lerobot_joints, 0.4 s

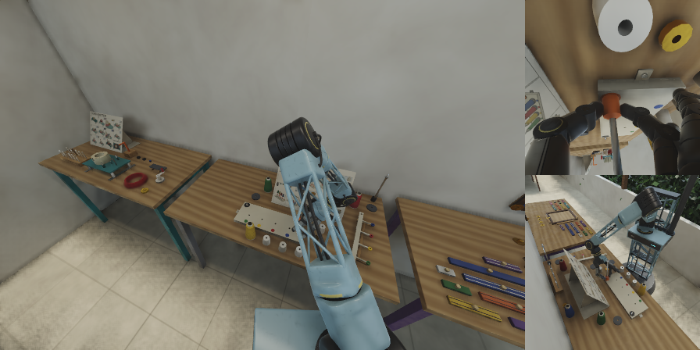R joints -23 53 -49 118 81 75 121, 622 9 28, 7 59 -81, -95 30 13, 21, tips 0 -25 176, 30 98 175, 0 20 177, -30 99 175. Torso joints 488. Base. Camera 25 206 828, 77 3 -64, 3 -100 0
{"j1.pos": -23.1, "j2.pos": 52.9, "j3.pos": -49.0, "j4.pos": 118.4, "j5.pos": 81.0, "j6.pos": 75.3, "j7.pos": 121.3, "grip.pos": 14, "thumb_x.pos": 0.0, "thumb_y.pos": -24.7, "thumb_z.pos": 175.6, "index_x.pos": 30.3, "index_y.pos": 98.2, "index_z.pos": 174.9, "middle_x.pos": 0.0, "middle_y.pos": 19.7, "middle_z.pos": 176.9, "ring_x.pos": -30.3, "ring_y.pos": 99.2, "ring_z.pos": 174.9, "t1.pos": 487.6, "forward.pos": 0.0, "left.pos": 0.0, "turn_left.pos": 0.0}

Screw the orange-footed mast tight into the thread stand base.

{"j1.pos": -24.1, "j2.pos": 51.2, "j3.pos": -49.1, "j4.pos": 123.0, "j5.pos": 87.6, "j6.pos": 71.9, "j7.pos": 125.9, "grip.pos": 4, "thumb_x.pos": 0.0, "thumb_y.pos": 1.6, "thumb_z.pos": 163.5, "index_x.pos": 30.3, "index_y.pos": 94.2, "index_z.pos": 175.9, "middle_x.pos": 0.0, "middle_y.pos": -17.8, "middle_z.pos": 157.4, "ring_x.pos": -30.3, "ring_y.pos": 97.9, "ring_z.pos": 175.6, "t1.pos": 488.0, "forward.pos": 0.0, "left.pos": 0.0, "turn_left.pos": 0.0}
